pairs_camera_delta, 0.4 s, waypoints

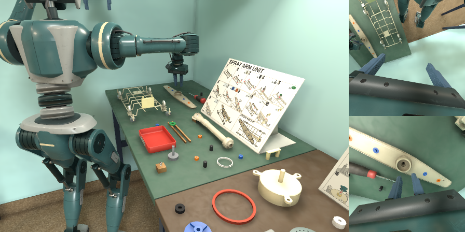R 26 -193 1352, 5 85 52, -90 -18 40, 26. L -386 -550 1127, -2 91 42, -99 -8 14, 110. Base. Camera 466, 0 -91 -42

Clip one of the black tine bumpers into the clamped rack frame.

R: position x=+88 y=+7 z=+8 rotation rx=-2.8 ry=+21.7 rz=+13.0 | L: position x=+0 y=+0 z=+0 | base forward=+0 left=+0 turn_left=+0.0
